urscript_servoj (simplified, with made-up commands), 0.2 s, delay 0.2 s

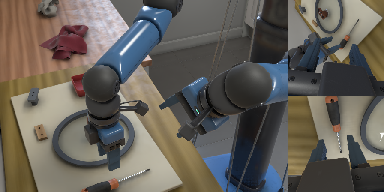R joints -21 40 48 0 -88 35, 619 -14 130, 0 0 -100, -24 -97 0, 45. L joints 5 18 100 47 -114 -164, 521 108 274, 0 -67 -74, 0 74 -67, 60. Torso joints 845. Base. Camera 972 492 801, -54 -57 -62, -72 69 -1
right: servoj([-0.3586, 0.6926, 0.8380, -0.0018, -1.5342, 0.6022])
right: rq_move(134)
left: servoj([0.0946, 0.3058, 1.7531, 0.8173, -1.9839, -2.8577])
left: rq_move(92)
set_torso([0.845])
set_base([0.000, 0.000, 0.0000])

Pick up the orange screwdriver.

right: servoj([-0.3583, 0.6939, 0.8439, -0.0016, -1.5417, 0.6020])
left: servoj([0.0962, 0.3084, 1.7564, 0.8202, -1.9868, -2.8491])
set_torso([0.837])
